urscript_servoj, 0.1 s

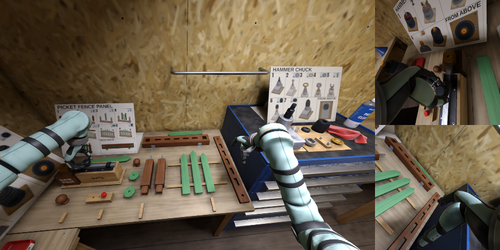R joints 27 33 7 126 80 -134 69, 469 -299 188, 0 0 -100, 100 0 0, 81, tips 13 -10 103, 18 89 104, 3 90 105. L joints 68 53 -53 67 125 -146 -147, 558 364 137, 16 -18 -97, 65 -72 24, 22, tips 13 -20 105, 20 -55 105, 5 -55 106. Torso joints 235. Base. Camera 154 -14 613, 78 -14 -61, -16 -99 2
servoj([0.4633, 0.5673, 0.1235, 2.1942, 1.3893, -2.3343, 1.2001]) # right
rq_move(0) # right
set_thumb([0.013, -0.010, 0.103]) # right
set_index([0.018, 0.089, 0.104]) # right
set_middle([0.003, 0.090, 0.105]) # right
servoj([1.1951, 0.9291, -0.9163, 1.1680, 2.1899, -2.5411, -2.5661]) # left
rq_move(185) # left
set_thumb([0.013, -0.020, 0.105]) # left
set_index([0.020, -0.055, 0.105]) # left
set_middle([0.005, -0.055, 0.106]) # left
set_torso([0.235])
set_base([0.000, 0.000, 0.0000])

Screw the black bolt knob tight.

servoj([0.4630, 0.5671, 0.1239, 2.1940, 1.3886, -2.3335, 1.1991]) # right
servoj([1.1421, 0.9306, -0.8398, 1.2385, 2.0826, -2.5465, -2.7536]) # left
rq_move(232) # left
set_thumb([0.013, -0.036, 0.100]) # left
set_index([0.019, -0.047, 0.103]) # left
set_middle([0.005, -0.046, 0.102]) # left
